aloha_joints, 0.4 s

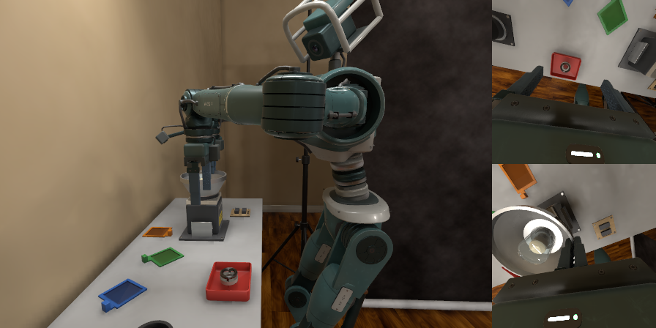R joints 87 28 -89 101 -92 91 -96, 439 -75 204, 0 0 -100, -19 -98 0, 4. L joints 90 67 -88 120 91 -93 55, 387 281 231, 0 1 -100, 3 -100 -1, 110. Torso joints 450. Base. Camera 220 909 425, 9 -98 -19, -100 -9 -1
[1.576, 1.163, -1.530, 2.090, 1.586, -1.618, 0.952, 1.00, 1.520, 0.486, -1.549, 1.761, -1.612, 1.580, -1.681, 0.04, 0.450, 0.000, 0.000, 0.000]

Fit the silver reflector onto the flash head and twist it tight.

[1.576, 1.162, -1.531, 2.089, 1.585, -1.618, 0.953, 1.00, 1.522, 0.474, -1.561, 1.870, -1.614, 1.574, -1.092, 0.00, 0.451, 0.000, 0.000, 0.000]
